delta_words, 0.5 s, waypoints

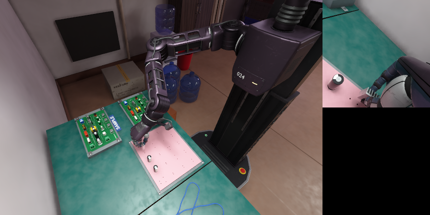R -78 585 341, 0 100 -1, -84 0 -55, 1, tips 13 28 104, 14 47 105, 5 36 58, -8 34 52, -17 33 47. Base. Camera 640, 1 73 69, 100 -1 0

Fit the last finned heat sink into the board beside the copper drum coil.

R left 28 up 25 away 93 close 1t501510497i501490496m500500497r500500498l500500497 B500500500
